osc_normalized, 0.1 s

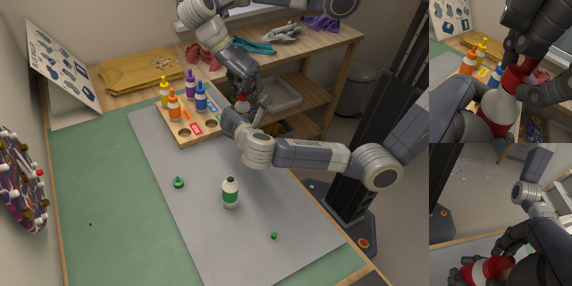R 456 -115 273, 0 3 -100, -67 74 2, 24, tips 15 27 124, 24 66 125, 6 66 125, -10 43 56, -22 42 50. L 438 -129 185, -72 -52 -46, -57 82 -4, 17, tips 15 -29 123, 24 -58 125, 7 -64 125, -10 -44 56, -22 -42 51. Base. Camera 805 423 731, -31 -63 -71, -89 45 -1

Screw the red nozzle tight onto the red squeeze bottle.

[0.000, 0.000, -0.011, -0.001, -0.006, 0.180, 0.81, 0.004, 0.023, -0.011, -0.006, -0.016, -0.002, -0.006, -0.014, -0.007, 0.000, 0.000, 0.000, 0.000, 0.000, 0.000, -0.005, 0.005, 0.000, 0.002, 0.004, -0.113, 0.95, 0.005, -0.018, -0.002, -0.002, 0.012, -0.004, -0.002, 0.009, -0.003, 0.000, 0.000, 0.000, 0.000, 0.000, 0.000, 0.000, 0.000, 0.000]
